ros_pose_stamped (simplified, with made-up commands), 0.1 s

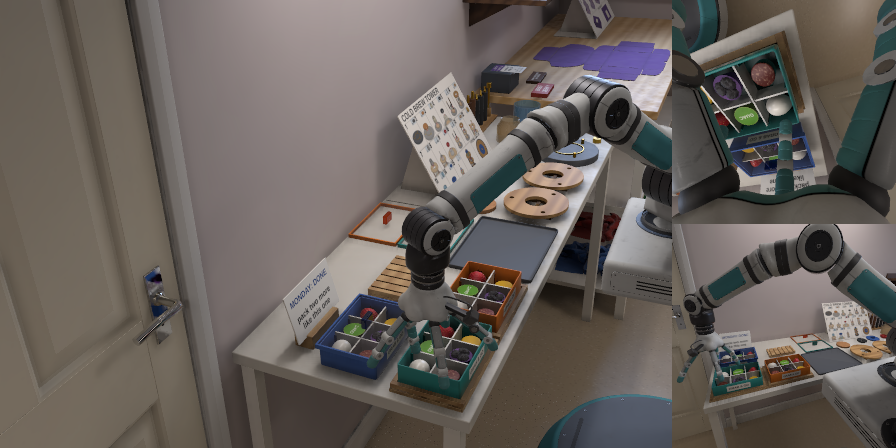R 417 554 106, 1 -1 -100, 96 30 0, 158, tips 0 -119 127, 112 -36 129, 69 95 129, -12 22 155, -87 -28 146. Base. Camera -2 1631 988, 43 -77 -47, -89 -46 -6
pose: {position: {x: 0.4167, y: 0.5541, z: 0.1064}, orientation: {x: 0.594, y: 0.805, z: -0.001, w: 0.005}}
gripper: {position: 0.1580}
thumb: {thumb_x: 0.0000, thumb_y: -0.1186, thumb_z: 0.1273}
index: {index_x: 0.1117, index_y: -0.0361, index_z: 0.1293}
middle: {middle_x: 0.0690, middle_y: 0.0947, middle_z: 0.1293}
ring: {ring_x: -0.0125, ring_y: 0.0219, ring_z: 0.1552}
little: {little_x: -0.0869, little_y: -0.0279, little_z: 0.1458}
base: {forward: 0.0000, left: 0.0000, turn_left: 0.000}

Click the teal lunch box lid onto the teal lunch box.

pose: {position: {x: 0.4163, y: 0.5562, z: 0.1077}, orientation: {x: 0.594, y: 0.805, z: 0.000, w: 0.005}}
gripper: {position: 0.1579}
index: {index_x: 0.1120, index_y: -0.0361, index_z: 0.1291}
middle: {middle_x: 0.0695, middle_y: 0.0947, middle_z: 0.1295}
ring: {ring_x: -0.0122, ring_y: 0.0216, ring_z: 0.1547}
little: {little_x: -0.0864, little_y: -0.0281, little_z: 0.1462}
base: {forward: 0.0000, left: 0.0001, turn_left: 0.000}
